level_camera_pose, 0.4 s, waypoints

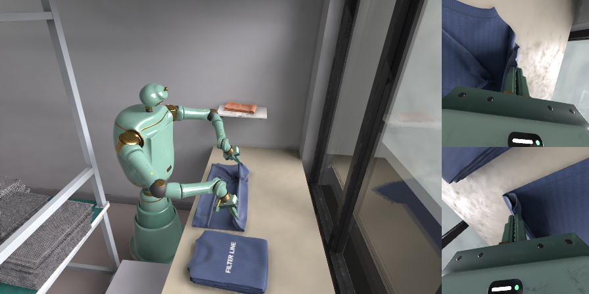R 82 993 1088, 46 89 -2, -83 44 33, 2. L 132 955 1589, 55 79 25, 83 -52 -18, 2. Base. Camera 1877, 0 47 88, 100 -1 0
R521748522546589498417544533002 L533739647555579525583448482002 B500500500

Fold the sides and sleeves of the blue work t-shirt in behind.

R517751523551586495419550529003 L524743648559577524580445476002
